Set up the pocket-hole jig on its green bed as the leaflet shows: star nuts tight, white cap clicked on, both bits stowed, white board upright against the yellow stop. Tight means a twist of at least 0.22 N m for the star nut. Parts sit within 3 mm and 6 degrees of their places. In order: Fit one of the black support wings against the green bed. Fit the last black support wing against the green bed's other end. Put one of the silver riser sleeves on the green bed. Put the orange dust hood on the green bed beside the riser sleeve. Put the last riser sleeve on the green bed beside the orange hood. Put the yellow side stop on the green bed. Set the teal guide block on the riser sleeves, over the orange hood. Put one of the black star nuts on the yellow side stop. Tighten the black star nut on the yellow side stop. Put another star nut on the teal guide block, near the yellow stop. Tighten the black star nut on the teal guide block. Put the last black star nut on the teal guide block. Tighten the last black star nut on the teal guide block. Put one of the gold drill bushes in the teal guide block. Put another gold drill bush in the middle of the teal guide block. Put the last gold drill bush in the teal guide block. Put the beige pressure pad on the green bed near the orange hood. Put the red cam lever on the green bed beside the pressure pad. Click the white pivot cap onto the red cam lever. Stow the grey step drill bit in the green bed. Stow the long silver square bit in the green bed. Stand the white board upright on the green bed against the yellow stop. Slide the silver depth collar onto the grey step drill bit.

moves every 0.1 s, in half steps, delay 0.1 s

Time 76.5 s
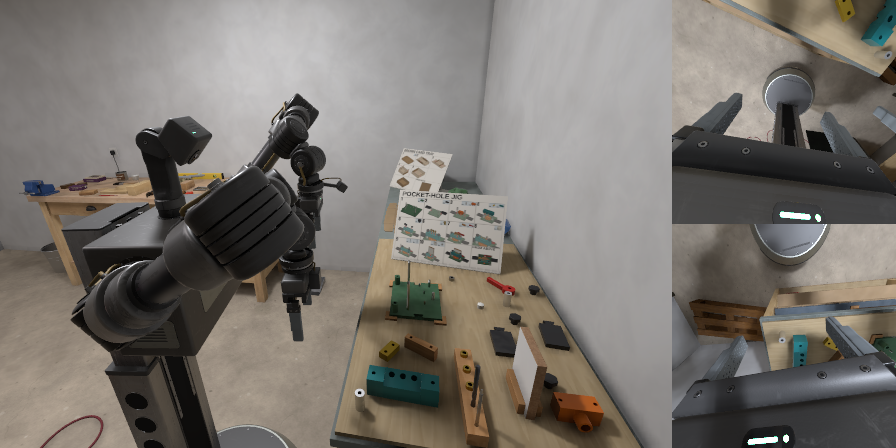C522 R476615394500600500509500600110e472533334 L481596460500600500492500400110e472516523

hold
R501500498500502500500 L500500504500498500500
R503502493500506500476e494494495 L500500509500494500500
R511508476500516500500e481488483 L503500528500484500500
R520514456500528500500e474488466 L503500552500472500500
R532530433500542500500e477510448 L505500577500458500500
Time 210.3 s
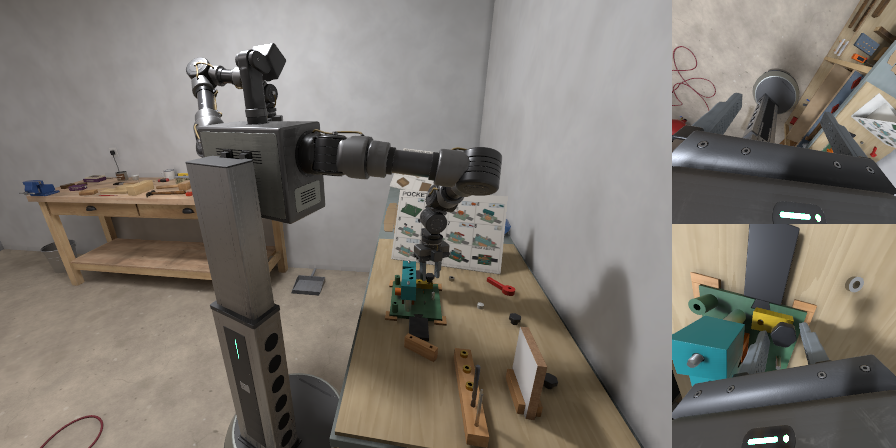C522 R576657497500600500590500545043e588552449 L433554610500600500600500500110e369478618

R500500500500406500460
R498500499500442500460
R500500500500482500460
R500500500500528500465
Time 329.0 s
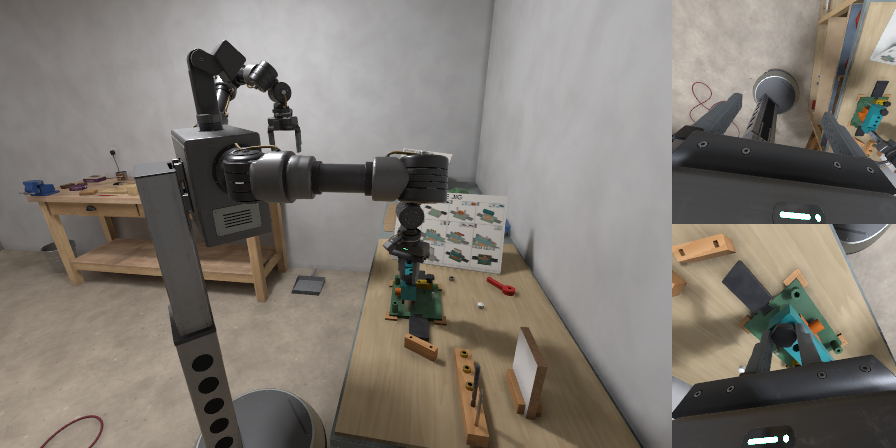C522 R550639467501600499427502569032e543545413 L451554579500600500589500455110e397478614

R497500501498514499500
R497500501498514499500
R498498499500496500500
hold
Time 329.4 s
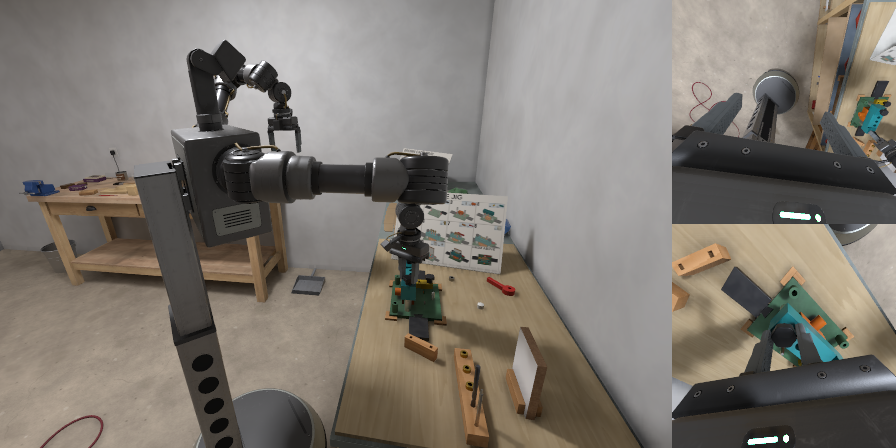C522 R550639467501600499433502574032e543546413 L451554579500600500589500455110e397478614

hold
hold
hold
R498498499500508500500
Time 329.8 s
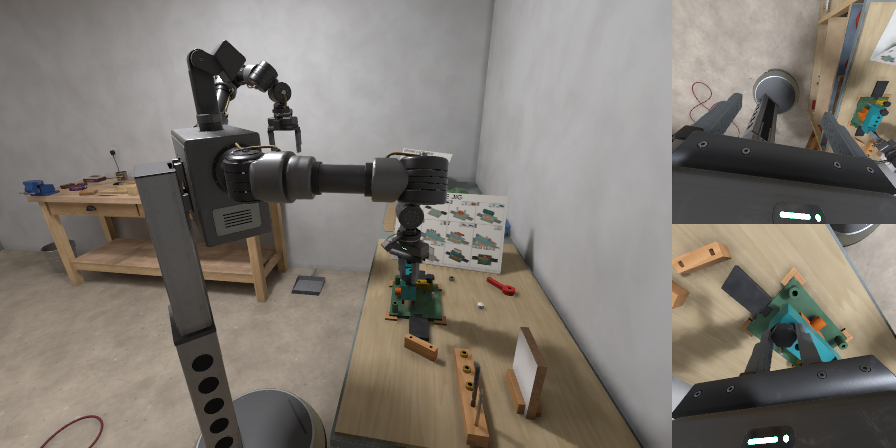C522 R550639467502600499430502572032e543546413 L451554579500600500589500455110e397478614

R498498499500516500500
R498498499500516500500
hold
hold
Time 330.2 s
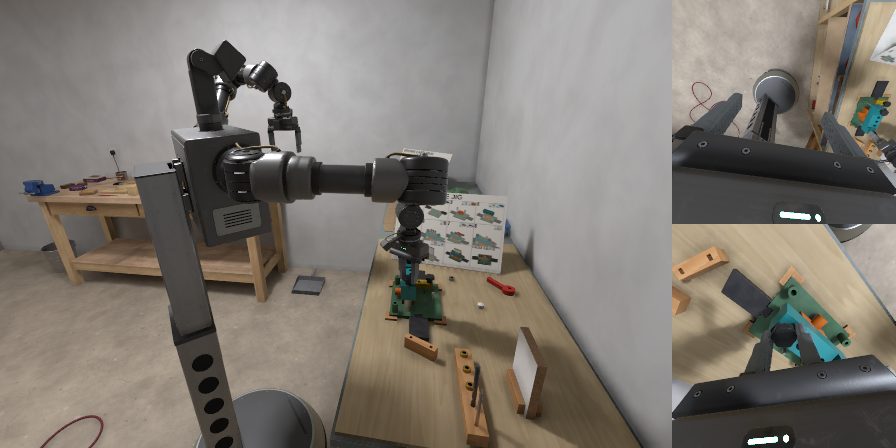C522 R550639467502600499435502576032e543546412 L451554579500600500589500455110e397478614

hold
R498500499500502500515
hold
hold
R500498500
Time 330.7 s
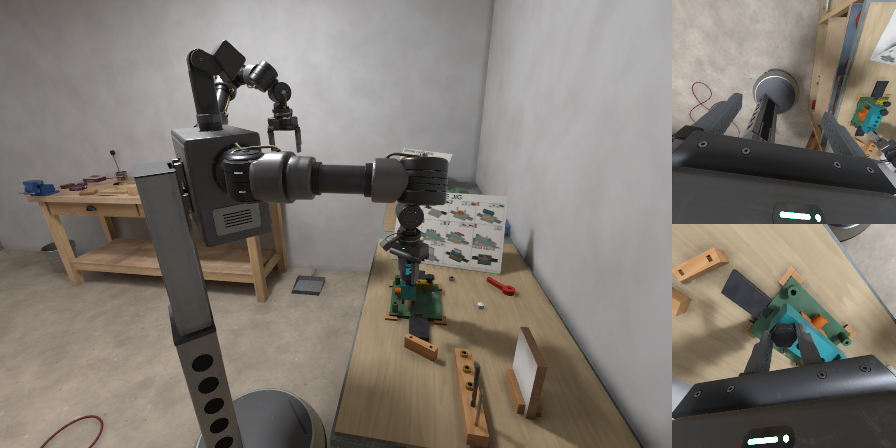C522 R550639466502600499436502577047e543546412 L451554579500600500589500455110e397478614

hold
hold
R500496500
R500486500e503482503
R501468498e500460500
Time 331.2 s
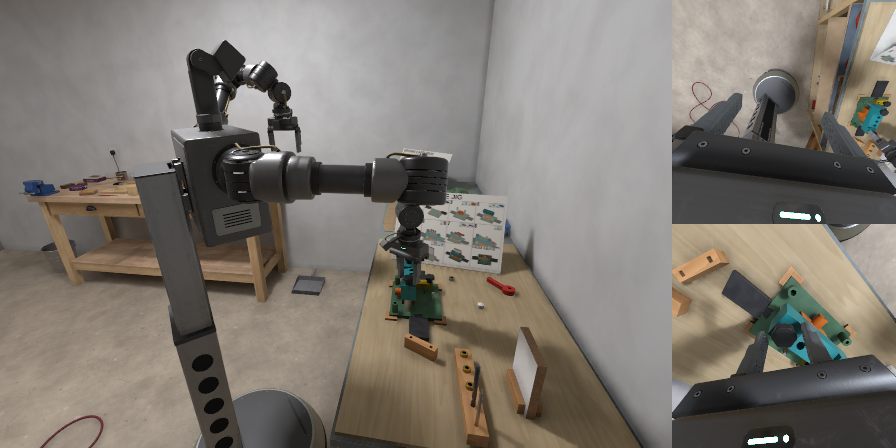C522 R550638466502600499436502577047e543545412 L451554579500600500589500455110e397478614

R503444493e498442495
R509438476500502500500e493436477
R520448452500504500500e487450457
R531470422501506503500e480472434
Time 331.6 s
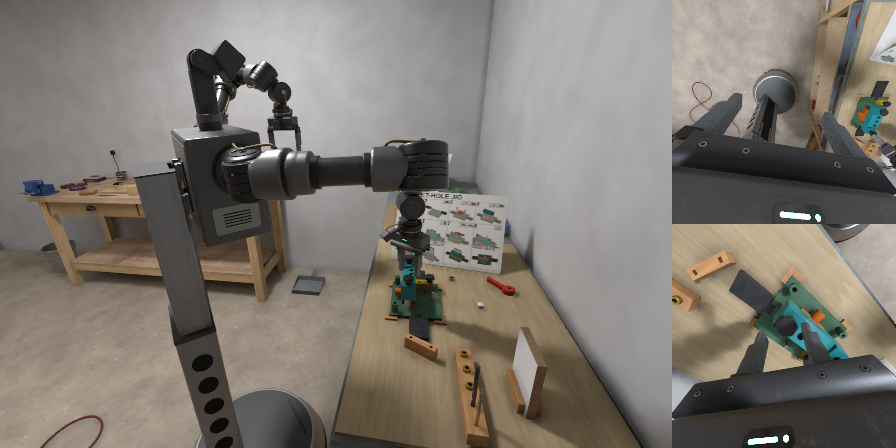C522 R551629464502600499437502577047e542534409 L451554579500600500589500455110e397478614

R545486395501506503500e473492415
R554498375501508503503e467500408
R556502367500508500500
R555508369500510500500
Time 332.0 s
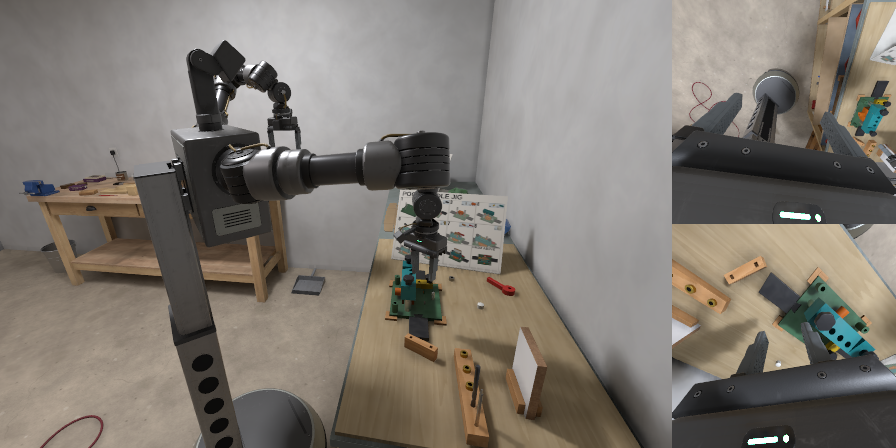C522 R561626441500600500441500580050e536534392 L451554579500600500589500455110e397478614

R553522375500510500500
R547546387500508500500
R542572403500506500500
R534590421500504500500e494538493
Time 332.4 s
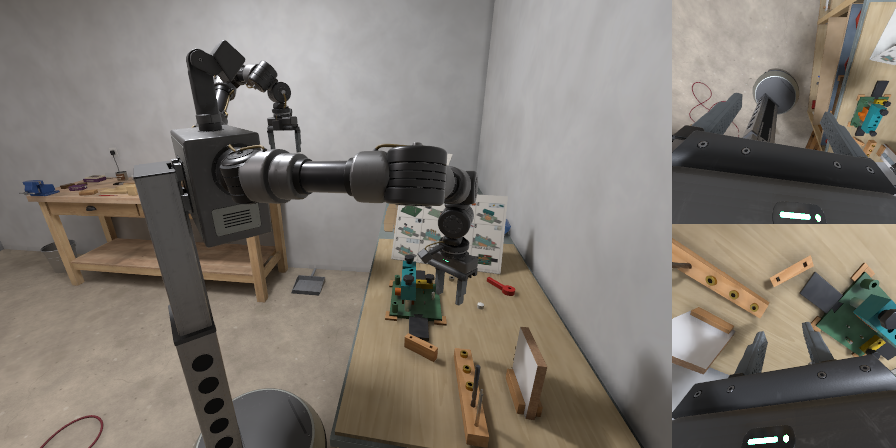C522 R569632422500600500445500583050e531539382 L451554579500600500589500455110e397478614

R526594442500504500500e504538506
R517584462
R508564482
R503542493
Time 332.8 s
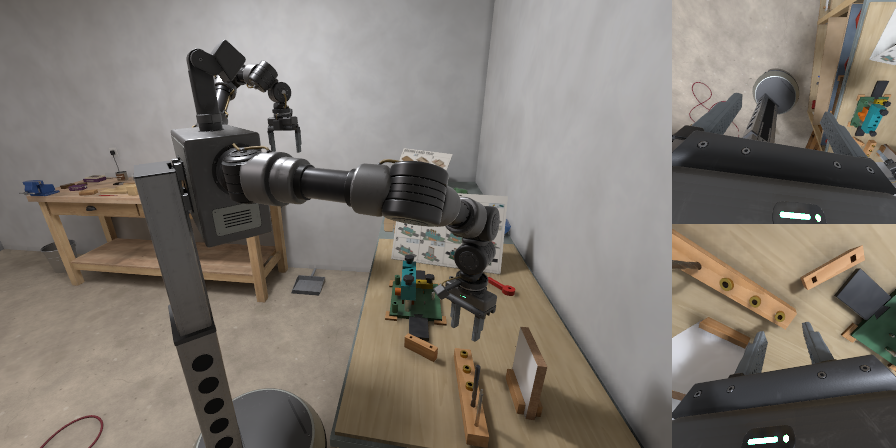C522 R574650411499600500446499584050e532546383 L451554579500600500589500455110e397478614

R501524498
R500512500
hold
hold
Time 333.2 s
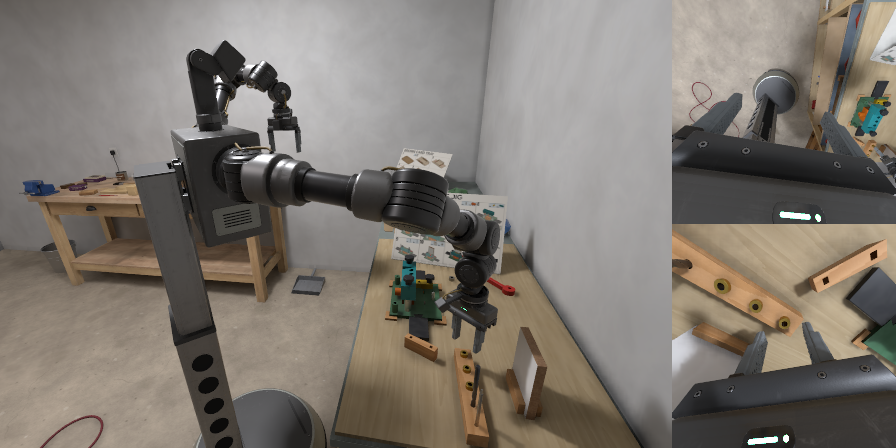C522 R574653410500600500446500584050e532547384 L451554579500600500589500455110e397478614

hold
R497504501498502499500
R496510500498504499500
R496522500
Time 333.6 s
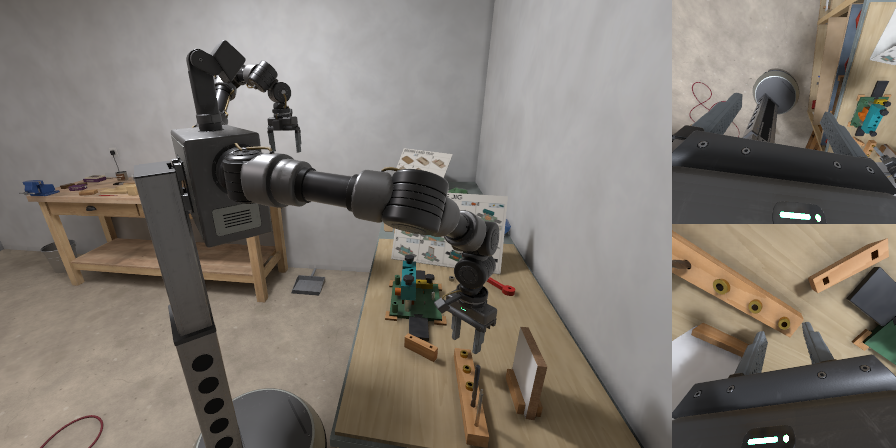C522 R574654411500600499448501585050e532548384 L451554579500600500589500455110e397478614

R498532499500502500481
R500536500
R500532500
R500520500
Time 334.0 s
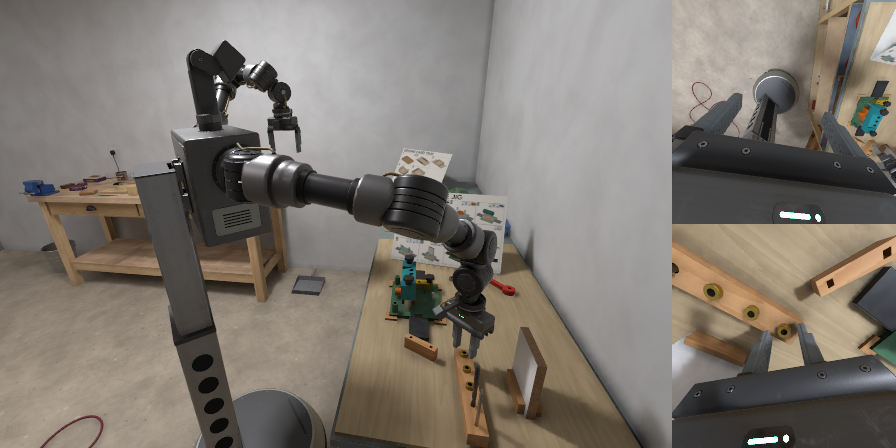C522 R574660411500600499448500585031e533551386 L451554579500600500589500455110e397478614

R500512500
hold
hold
hold
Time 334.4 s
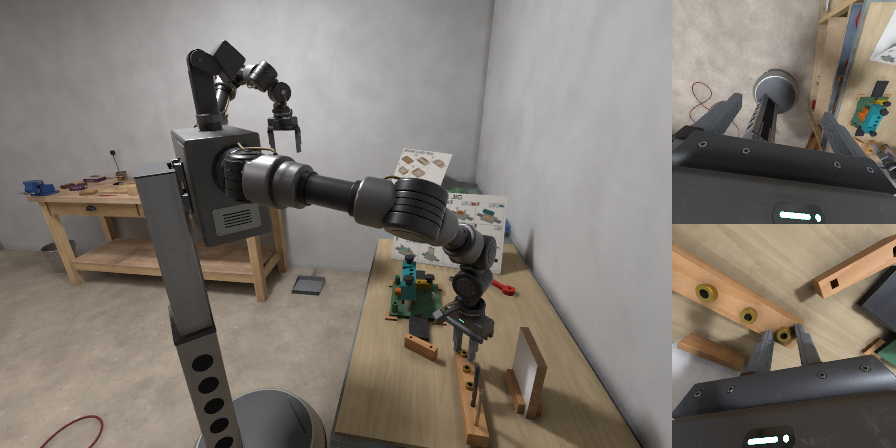C522 R574661411500600499448500585031e533552387 L451554579500600500589500455110e397478614

R500500500500500500469
hold
hold
hold
hold
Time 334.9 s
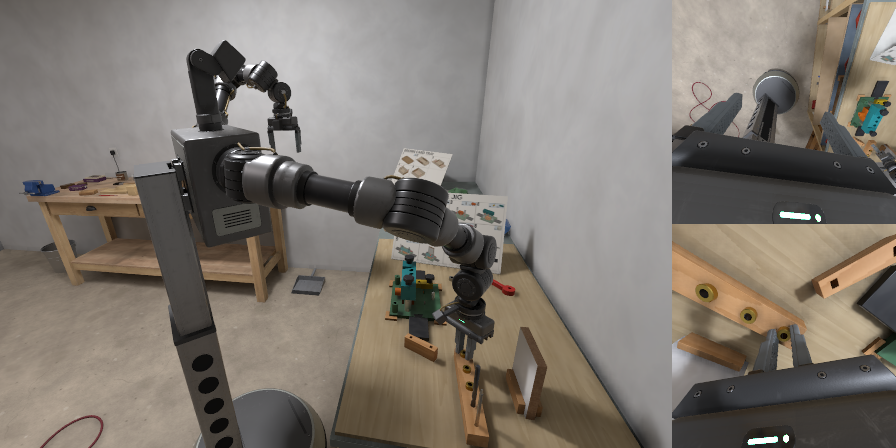C522 R574661411500600499448500585018e533552387 L451554579500600500589500455110e397478614

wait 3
R500490500
R500476500
R499448502
R498422504500498500500e490454478
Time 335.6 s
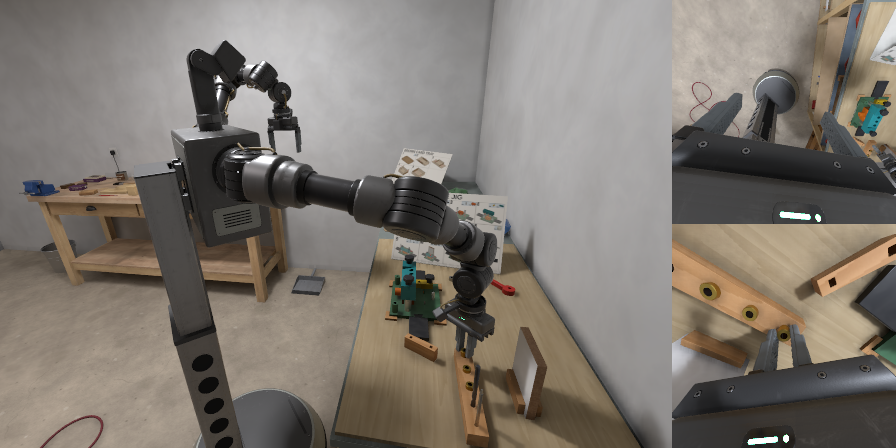C522 R574655411500600499448501585018e532550385 L451554579500600500589500455110e397478614

R502400519501494498500e496444480
R505390537499488497500e498442495
R507392571498476495500e509446515
R510398603496466494500e522448543
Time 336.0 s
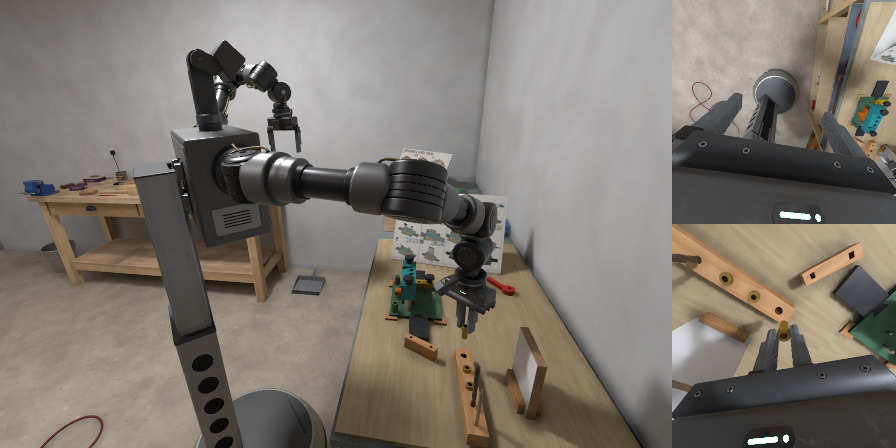C522 R575635419503600500439502580018e532540383 L451554579500600500589500455110e397478614

R508420631495456491500e535456573
R503448644492450490500e539462593
R491474650492448490500
R480490647492448490500
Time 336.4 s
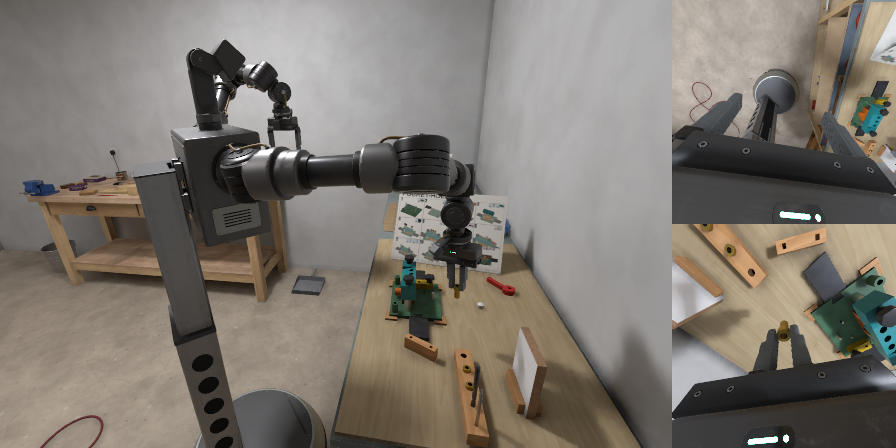C522 R575626446510599497418510556018e538532399 L451554579500600500589500455110e397478614

R467498641492448490500
R458500637490448489500
R449500633490450489500e518486620
R442500623489454491500
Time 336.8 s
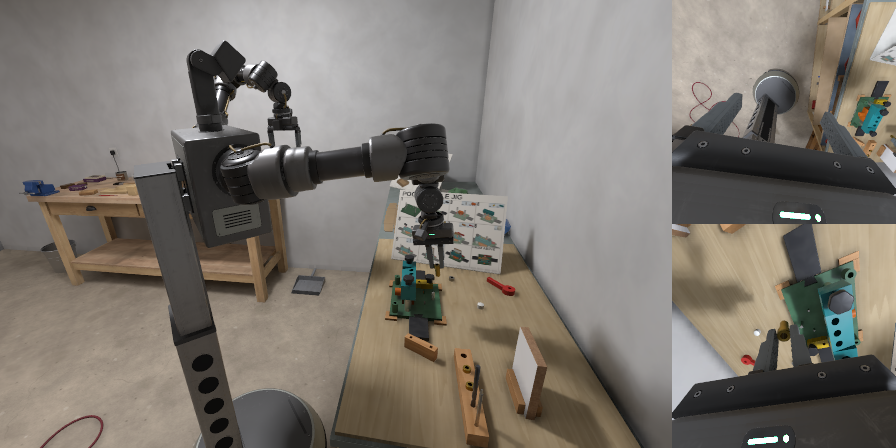C522 R568626468518598495406519529018e543531420 L451554579500600500589500455110e397478614

R438500608490458493500
R441500592492464494500
R452502568494472495500
R465508548493480497500
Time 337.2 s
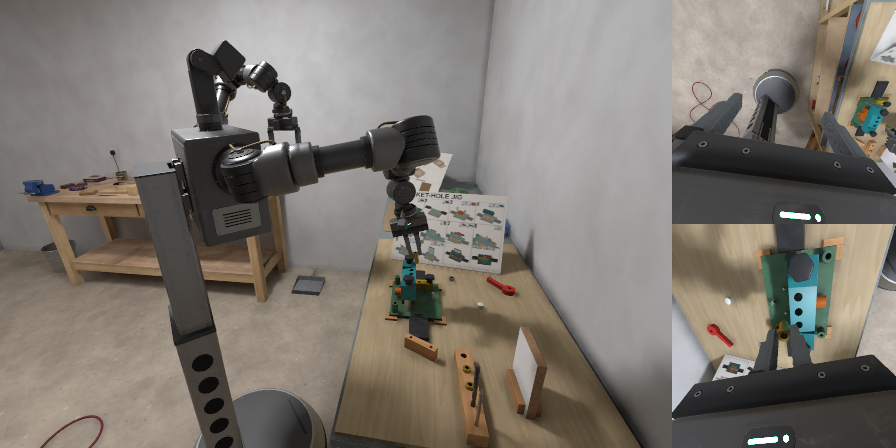C522 R556626488524597494403524503018e543530438 L451554580500600500589500455110e397478614

R483520527496488498500
R496532514498492499500
R503532503
R504522500
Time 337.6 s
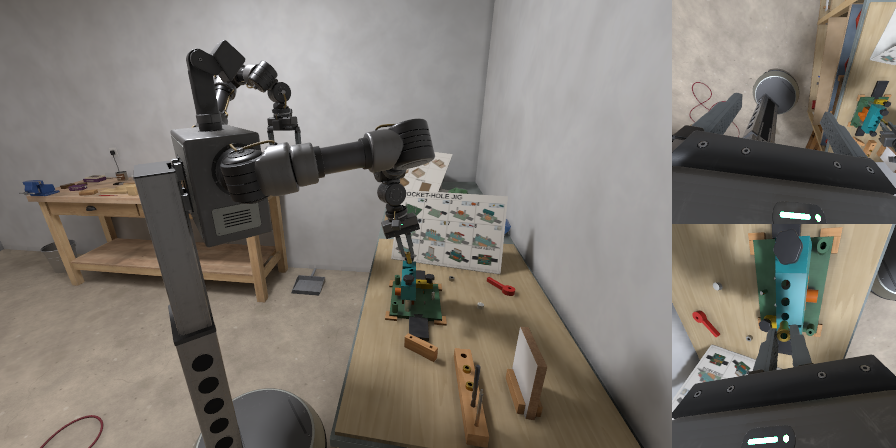C522 R555631490525597493403525498018e543533443 L451554579500600500589500455110e397478614

R503510499
hold
hold
hold
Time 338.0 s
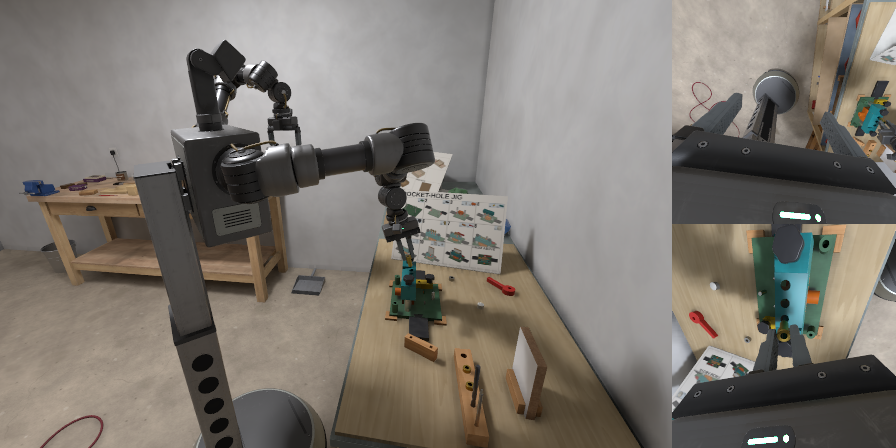C522 R555633490525597494403525498018e543534443 L451554579500600500589500455110e397478614

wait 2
R501502498
R500504496
R499508493e499498502
R500510496e499502506
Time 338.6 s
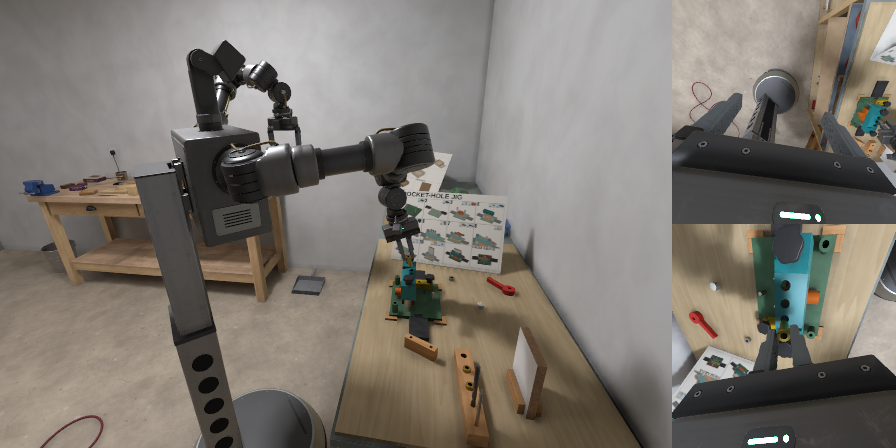C522 R555633490525597494403525498018e543534443 L451554579500600500589500455110e397478614

R501510498498500499500
R503510499
R503510499
R503510499
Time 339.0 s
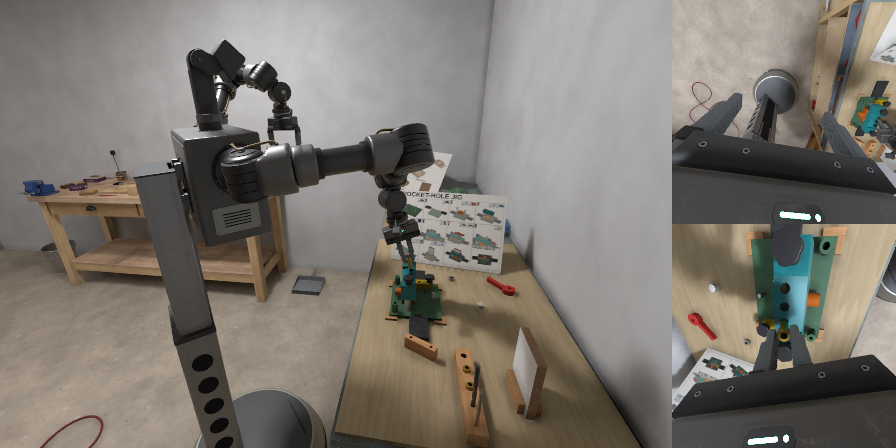C522 R556635489525596493403525498018e543535444 L451554579500600500589500455110e397478614

R503510499
R503512499
R503512499
R503512499
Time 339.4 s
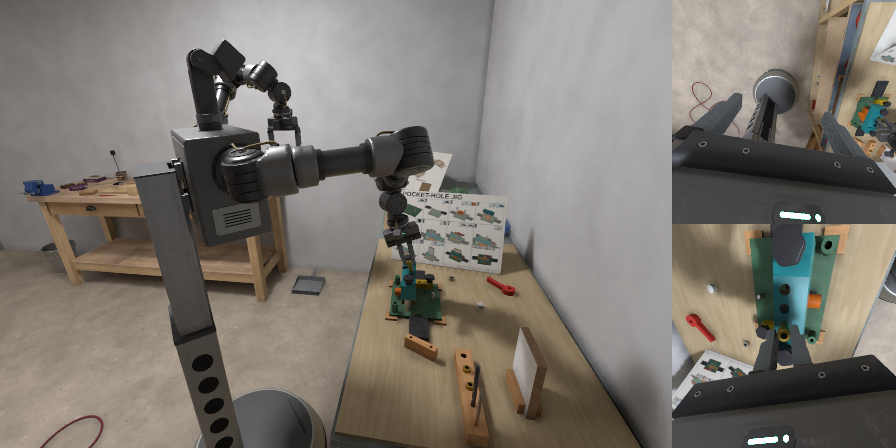C522 R556637489525597493403525498018e543537444 L451554579500600500589500455110e397478614

R503512499
R503512499
R503512499
R503512499
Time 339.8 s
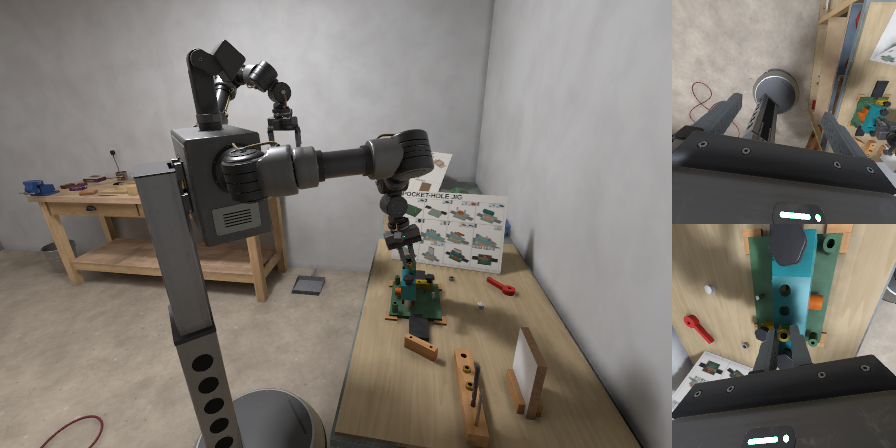C522 R557640489525596493403525498018e543539444 L451554579500600500589500455110e397478614

R503512499
R503512497
R503510499
R503506499
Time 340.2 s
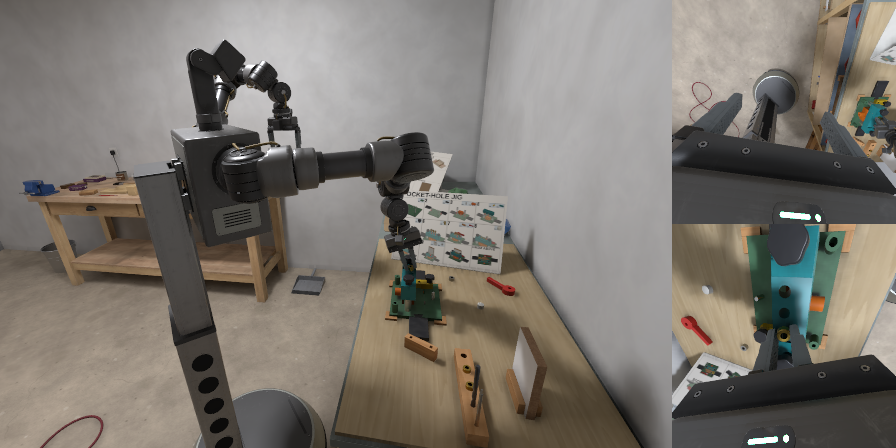C522 R557642489525596493403525498018e543541444 L451554579500600500589500455110e397478614

hold
hold
R500500500501500498515
hold
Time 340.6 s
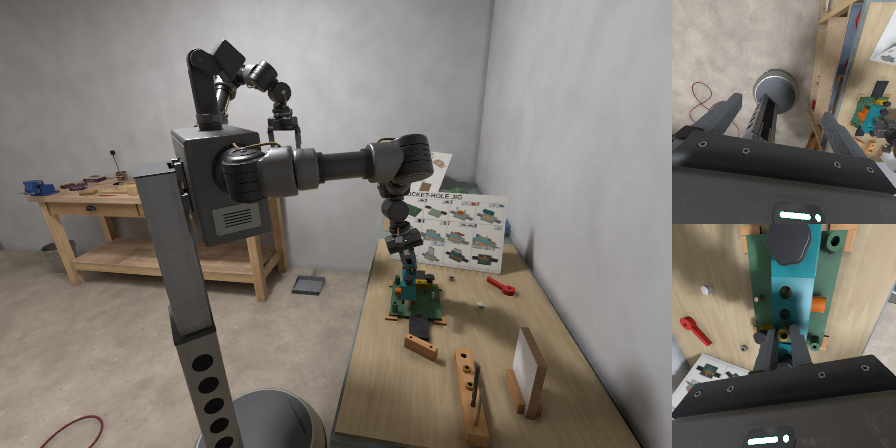C522 R558643489526596493403525498019e543541444 L451554579500600500589500455110e397478614

hold
hold
hold
R497492497
R496482494502502501500
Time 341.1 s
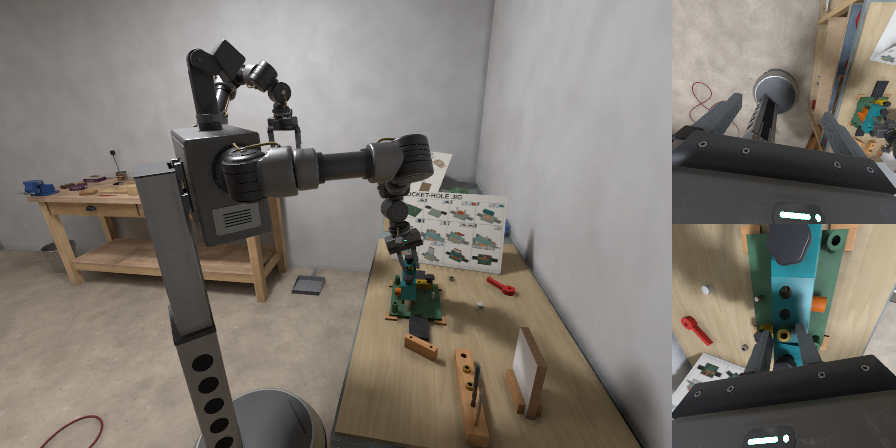C522 R558642489526596493403526498033e543541444 L451554579500600500589500455110e397478614

R494456480503508503500
R491428456505516504500
R494404422506526505500e499430405
R496398388510536507500e491430364
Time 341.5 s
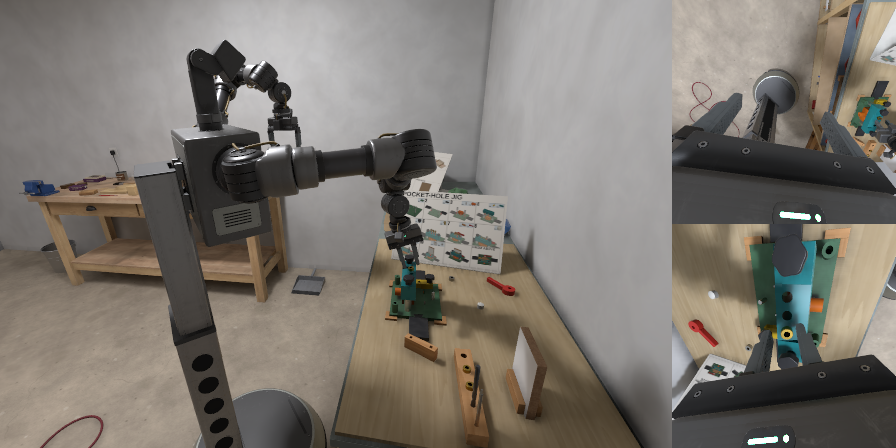C522 R556631482523597494403524507033e544533434 L451554580500600500589500455110e397478614

R505414364511544509500e481442344
R514440353513548510516
R524468346510550511500
R528488346510548511500
